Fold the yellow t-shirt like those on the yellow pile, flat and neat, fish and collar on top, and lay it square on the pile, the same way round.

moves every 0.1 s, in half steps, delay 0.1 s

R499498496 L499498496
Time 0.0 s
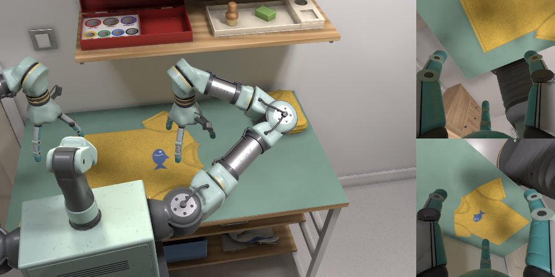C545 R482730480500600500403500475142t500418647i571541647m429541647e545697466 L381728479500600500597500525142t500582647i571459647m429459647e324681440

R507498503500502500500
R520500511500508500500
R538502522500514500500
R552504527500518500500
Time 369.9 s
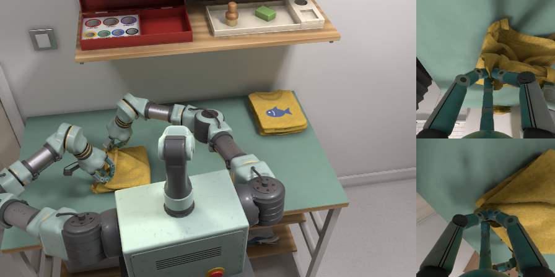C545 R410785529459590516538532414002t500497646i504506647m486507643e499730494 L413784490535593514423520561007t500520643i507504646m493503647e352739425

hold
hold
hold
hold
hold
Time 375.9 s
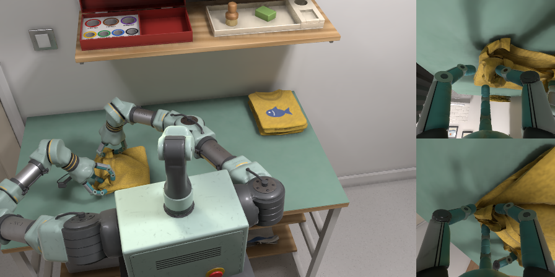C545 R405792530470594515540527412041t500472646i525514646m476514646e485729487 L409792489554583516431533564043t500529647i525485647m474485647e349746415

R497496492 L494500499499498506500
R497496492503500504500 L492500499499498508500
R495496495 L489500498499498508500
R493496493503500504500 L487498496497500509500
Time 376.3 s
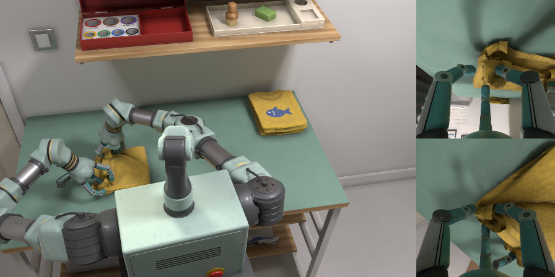C545 R404792529469594516539528412041t500472646i525514646m476514646e485729487 L407793489551585516429531563043t500529647i525485647m474485647e349745415

R488494492503500504500 L485498497497500509500
R486494492503500506500 L483498497498500511500
R482494493503498508500 L479496498500498510500
R481494493503498508500 L477496494500498510500
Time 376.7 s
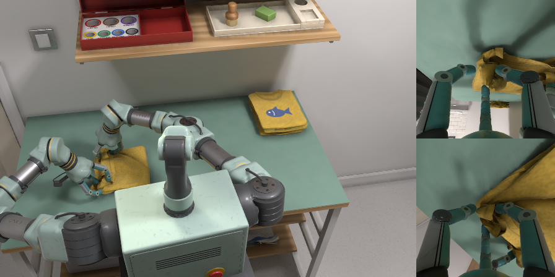C545 R401791528467593517539530413041t500472646i525514646m476514646e484730486 L404793488546587515427528563043t500529647i525485647m474485647e349744415

R478494492503498508500 L474494492499498508500
R476492492504498509500 L472492493497500509500
R478492492504498509500 L473488495497500509500
R482490493504498509500 L477488496499500508500
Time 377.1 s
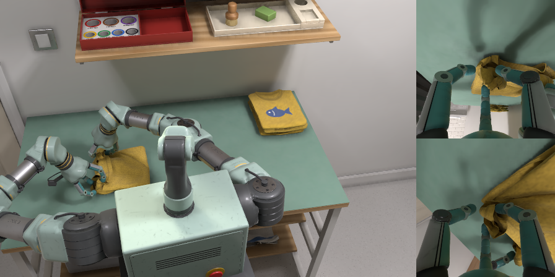C545 R397791528462591519538534414041t500472646i525514646m476514646e482730485 L399792487542590515425525562043t500529647i525485647m474485647e348742414

R489486494 L483484495499500506500
R495480495503500506500 L489480494501502506500
R499472496501500506500 L491470494501502506500
R503466495501500506500 L493464493501504506500
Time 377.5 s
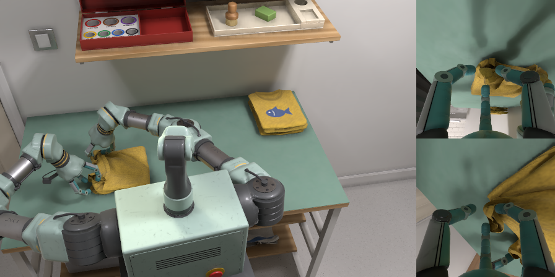C545 R394789527458589520537537415041t500472646i525514646m476514646e482730484 L395790487538591514425522562043t500529647i525485647m474485647e347739414

R503462495501500506500 L495458495501506504500
R503460495501502504500 L497456494503508504500
R503460495 L499456494503508504500
R503460495500502502500 L501456494503506504500
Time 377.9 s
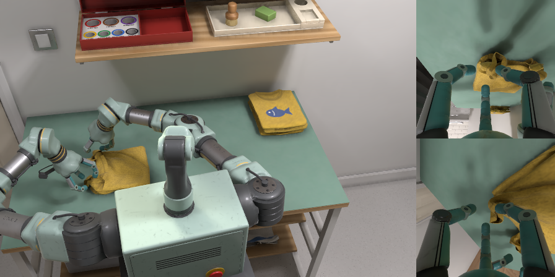C545 R394783527456587521536538415041t500472646i525514646m476514646e485728487 L394784486536592514426519565043t500529647i525485647m474485647e346735414

R503464495500502502500 L501460494502506502500
R503470495 L503468493
R504480497 L503478495
hold
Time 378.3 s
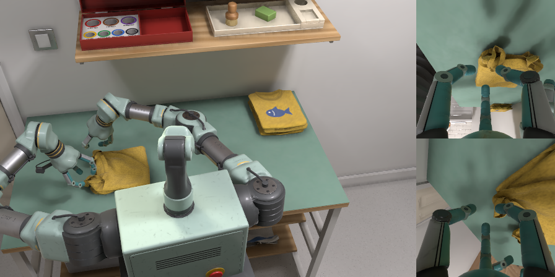C545 R394777527456587521535539415041t500472646i525514646m476514646e486725488 L394778485536592514428518567043t500529647i525485647m474485647e345732413

hold
hold
R505496495t500499500i501501500m499500500 L502498500500502502500t500501500i501500500
R509496496500502502500t500496500i503502500m497502500 L500496500502504502500t500503500i502499500m498499500
R518494497498504502500 L500494502502508502500
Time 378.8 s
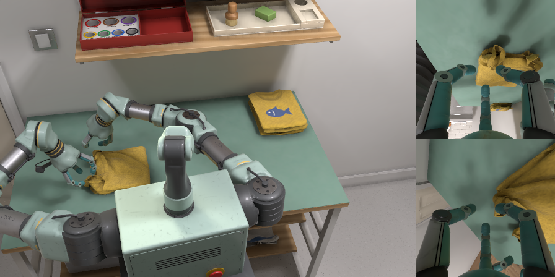C545 R394777526456587521535538414042t500471646i525514646m475514646e486724488 L394777485536592514429517568043t500530647i526485647m474485647e345732413

R524494498496506501500 L498494502504510501500
R528492497494508501500 L499492504505512503500
R530492497494510501500 L497492505507514503500
R532492496492510501500 L495492507507516503500
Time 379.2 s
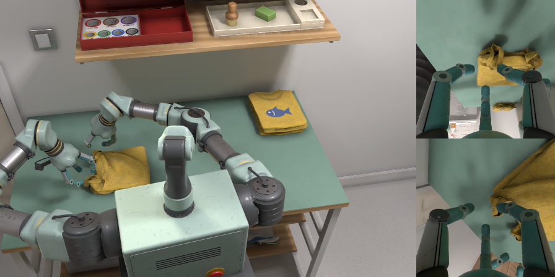C545 R397776526456587521532537413048t500468647i528516646m473516647e490724490 L393777486536592514432516572047t500532647i527484647m473484647e345731414

R533492494492510501500 L495492507507516503500
R536490496492512501500 L496492509507518505500
R540490495492512501500 L497492509507520505500
R542490495490514502500 L498492511509522504500
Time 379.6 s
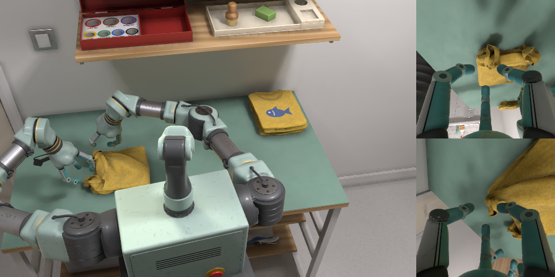C545 R403775526456588520525533409048t500468647i528516646m473516647e496724493 L392775488535593514440511579048t500532647i527484647m473484647e345730415

R541490493488514502500 L498490513509522504500
R541490491488514502500 L497490515511524506500
R543492490488514500500 L497490515509524506500
R545492490488516500500 L497492515511526506500
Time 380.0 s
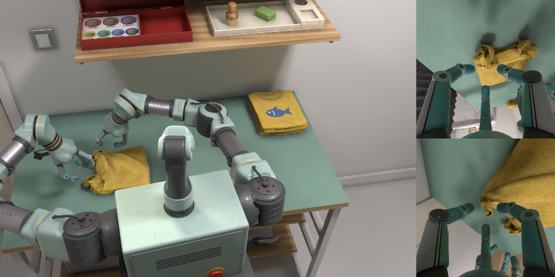C545 R409774525457588518517527405048t500468647i528516646m473516647e502724496 L391774490534593514452505587048t500532647i527484647m473484647e345729417

R545492490488518500500 L497492517511526506500
R545492490488518502500 L499492518511528506500
R545494488488518502500 L500492520512530508500
R546496486486518501500 L500494522512532508500
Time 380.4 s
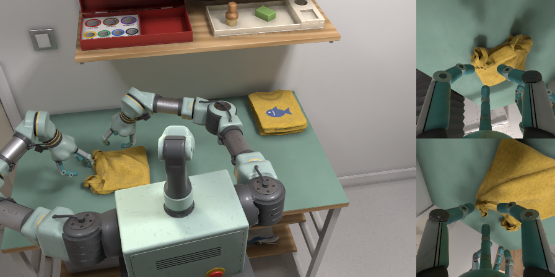C545 R417773523458589516506521402048t500468647i528516646m473516647e510724498 L390774493533593515466497594048t500532647i527484647m473484647e346728419

R546496486486520501500 L498494523512532508500
R544496484486522501500 L498496525514534508500
R544496482486522501500 L501496528514534508500
R545496480484522499500 L504498532514536510500
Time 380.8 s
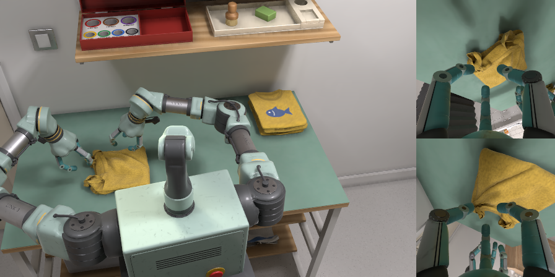C545 R424773521459590514494513401048t500468647i528516646m473516647e517725500 L390773498532594515486489598048t500532647i527484647m473484647e348726422

R546498475484522499500 L509498537514536510500
R548498475484524499500 L512498543516538509500
R548500471484524499500 L514496546516538509500
R548498471484526499500 L517498550516540511500
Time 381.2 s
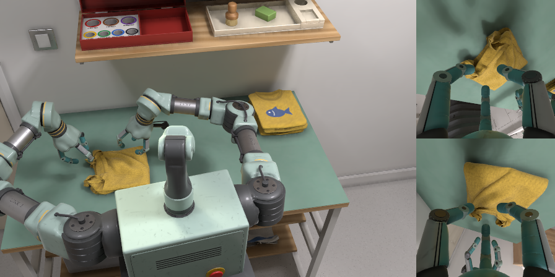C545 R432773517462592511480503402048t500468647i528516646m473516647e523726501 L391773505531594516509481598048t500532647i527484647m473484647e350725428

R547498467484526499500 L521498551516540511500
R545498468483526497500 L523500551516542511500
R543500468483526497500 L525498550516542511500
R541502468483526497500 L527498548515542514500
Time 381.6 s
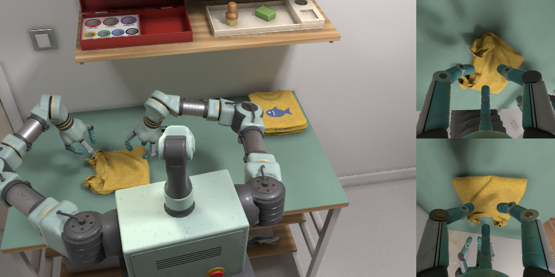C545 R439773513463593508467495406048t500468647i528516646m473516647e530727501 L393774513529594517530474592048t500532647i527484647m473484647e355724435

R537502469483524497500e524518498 L529498546515540514500
R533500470485524497500e518520497 L532498541514540512500
R527500471485524497500e514516498 L533500537514538512500
R522500474487524496500 L532500531512538512500
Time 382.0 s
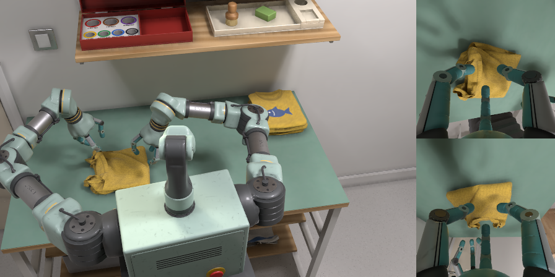C545 R446774507466594504451486414048t500468647i528516646m473516647e534730501 L398774522526595518556470577048t500532647i527484647m473484647e361722443

R516500477489522498500 L533500525512538512500
R513500479489522498500 L532500521510536510500
R511502480489522498500 L533502516510536510500
R511502482489522496500 L535502516508536511500
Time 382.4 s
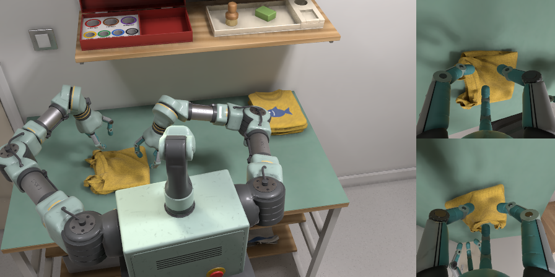C545 R448775503468595502440481422048t500468647i528516646m473516647e536731501 L404775527524595519574469560048t500532647i527484647m473484647e366721448

R511504482489520496500 L535502514508534511500
R509504482491518496500 L537504514508534509500
R509506482491518497500 L537504514508532509500
R507504484491518497500 L537504514508532509500
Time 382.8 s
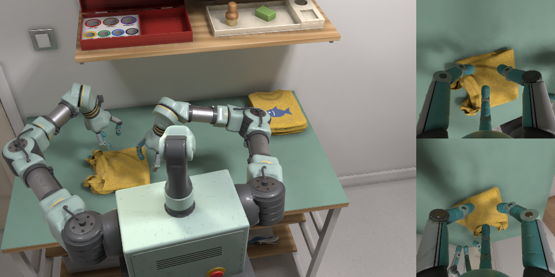C545 R450776500471596500430478432048t500468647i528516646m473516647e536733500 L409776530523596519586472542048t500532647i527484647m473484647e370721452

R506504487493518497500 L537504512508530509500
R506504487493518497500 L538504509508530509500
R506506487493516497500 L538506509505528507500
R506506487493516497500 L538506509505528507500
